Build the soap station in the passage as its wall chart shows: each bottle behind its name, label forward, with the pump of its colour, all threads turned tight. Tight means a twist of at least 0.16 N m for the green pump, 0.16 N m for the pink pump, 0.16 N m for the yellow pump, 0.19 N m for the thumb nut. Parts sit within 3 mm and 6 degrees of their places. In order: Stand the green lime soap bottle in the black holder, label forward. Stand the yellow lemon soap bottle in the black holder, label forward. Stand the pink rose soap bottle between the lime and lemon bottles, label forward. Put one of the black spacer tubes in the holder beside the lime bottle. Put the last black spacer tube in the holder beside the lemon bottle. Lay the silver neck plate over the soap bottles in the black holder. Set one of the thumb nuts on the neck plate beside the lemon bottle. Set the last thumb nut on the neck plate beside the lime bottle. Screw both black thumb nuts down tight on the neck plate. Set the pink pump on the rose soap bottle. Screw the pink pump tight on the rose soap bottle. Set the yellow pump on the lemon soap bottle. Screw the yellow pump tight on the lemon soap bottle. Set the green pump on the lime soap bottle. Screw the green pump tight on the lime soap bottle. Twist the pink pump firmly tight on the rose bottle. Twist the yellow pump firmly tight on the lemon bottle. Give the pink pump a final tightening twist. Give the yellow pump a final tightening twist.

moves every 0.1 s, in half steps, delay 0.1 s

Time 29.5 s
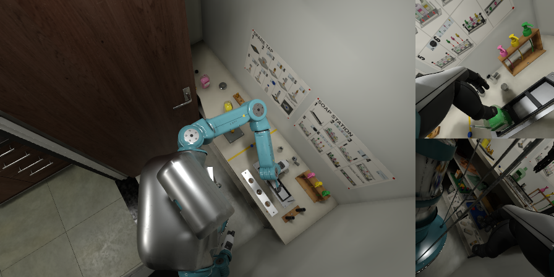C570 R521848222502600503550496586044t515518624i524576625m506576625e460763165 L588793309503600502418503443044t515483624i524424626m506424625e545715357

hold
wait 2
L499498504i500499500m500499500
L491494521500498500500t500503500i500497500m500497500
L481488546500496500500
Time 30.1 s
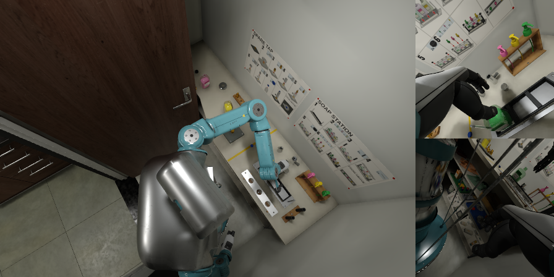C570 R521848222502600503550496586044t515518624i524576625m506576625e460763165 L588793310503600502418503443045t515483624i524424626m506424625e545715358

L469484575500494500500t500502500
L459480598500492500500e441476578
L453482608500490500500e429472581
L450482609500490500500e417474580
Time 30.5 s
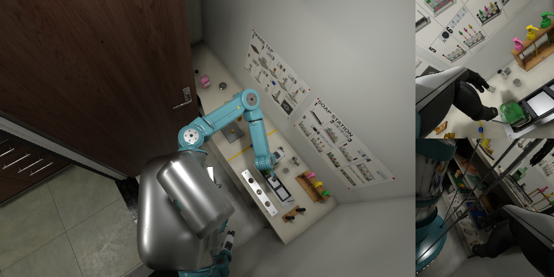C570 R521848222502600503550496586044t515518624i524576625m506576625e460763165 L581789328503600502421504439050t515486624i524421626m506421625e532710375

L449484607502490501500e406482574
L447486606502490501500e401482565
L446488605500488500500
L443488605500488500500
